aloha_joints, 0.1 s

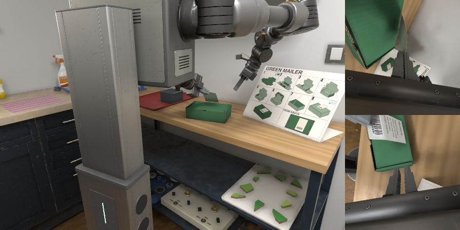R joints 92 37 -108 80 -50 26 -133, 604 -207 170, 0 52 -85, 100 5 3, 10. L joints 80 6 -118 109 -15 -74 48, 535 -68 149, 79 -38 -48, 53 3 85, 0. Torso joints 853. Base. Camera -566 -477 429, 82 46 -33, 48 -88 -3
[1.391, 0.108, -2.053, 1.904, -0.260, -1.283, 0.838, 0.00, 1.607, 0.638, -1.883, 1.395, -0.875, 0.459, -2.321, 0.09, 0.853, 0.000, 0.000, 0.000]

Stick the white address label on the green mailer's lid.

[1.403, 0.092, -2.105, 1.897, -0.215, -1.283, 0.847, 0.00, 1.609, 0.615, -1.883, 1.407, -0.882, 0.424, -2.297, 0.09, 0.853, 0.000, 0.000, -0.001]
